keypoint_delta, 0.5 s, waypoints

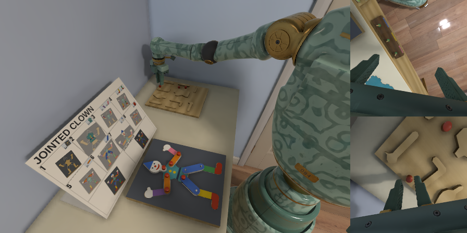R -83 556 877, 0 100 0, 65 0 -76, 23. L 215 425 4, 0 100 0, 53 0 -85, 110. Base. Camera 603, 1 69 72, 100 -1 0

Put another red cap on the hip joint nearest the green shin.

R499520499 L500500500 B500500500
